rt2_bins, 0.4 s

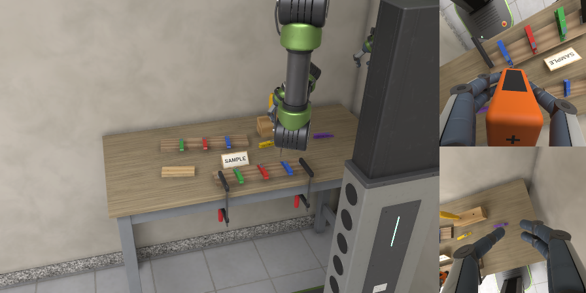R 509 -273 361, 50 -5 -87, -21 -98 -6, 25, tips 0 -22 145, 12 20 146, -12 21 146. L 410 105 198, 1 -1 -100, 52 85 0, 36, tips 0 27 145, 12 -26 146, -12 -26 146. Base. Camera -956 724 1038, 82 -22 -53, -27 -96 -1

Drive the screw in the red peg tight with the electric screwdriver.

0 128 128 128 128 128 128 205 128 128 128 128 128 128 128 128 128 130 184 127 128 126 126 213 128 128 128 128 128 128 128 128 128 128 128 128
